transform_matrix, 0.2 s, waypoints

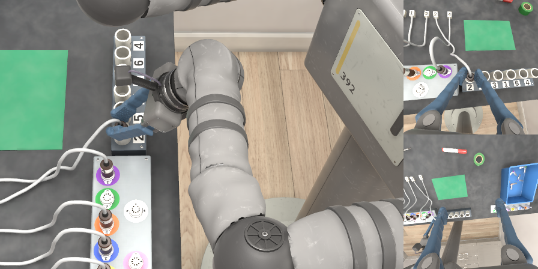R 461 -525 321, 0 0 -100, -38 -93 0, 124. L 404 -228 89, 46 -35 -82, -60 -80 0, 19. Camera 591 301 1097, -27 -39 -88, -89 46 6
right matrix: 0.926 -0.378 0.001 0.461 -0.378 -0.926 0.000 -0.525 0.001 0.000 -1.000 0.321; gripper: 0.124
left matrix: 0.657 -0.597 0.461 0.404 -0.486 -0.802 -0.346 -0.228 0.577 0.003 -0.817 0.089; gripper: 0.019

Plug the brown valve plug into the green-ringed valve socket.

left matrix: 0.660 -0.590 0.465 0.404 -0.481 -0.808 -0.341 -0.228 0.576 0.001 -0.817 0.119; gripper: 0.000
